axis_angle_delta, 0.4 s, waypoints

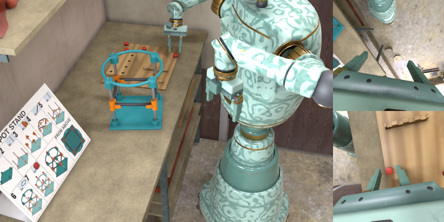R 137 -564 54, 19 30 -93, 85 -53 0, 42. L 313 252 380, 0 0 -100, -23 97 0, 110. Base. Camera 807 1109 1228, -26 -71 -66, -93 37 -4

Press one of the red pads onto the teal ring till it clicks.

right position: -0.2 -0.2 -0.4; rotation: -0.80 0.54 -0.26 0.2
left position: 0.0 0.0 0.0; rotation: -0.06 -0.18 -0.98 0.4
base: 0.0 0.0 0.0
